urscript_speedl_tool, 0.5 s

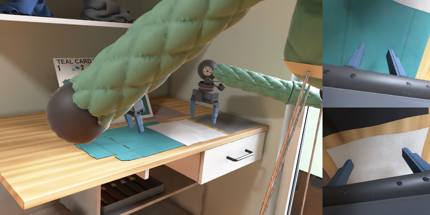R 209 373 1321, 0 100 0, 68 0 -74, 110. L -68 370 1115, 27 93 25, 68 0 -73, 49. Base. Camera 1221, 2 25 97, 100 -7 0

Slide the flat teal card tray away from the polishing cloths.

speedl(in_tool([0.000, -0.001, 0.026, 0.00, 0.00, 0.00]), a=5) # right
rq_move(0) # right
speedl(in_tool([-0.010, 0.001, 0.024, 0.00, 0.00, 0.00]), a=5) # left
rq_move(141) # left
set_base([0.000, 0.000, 0.000])
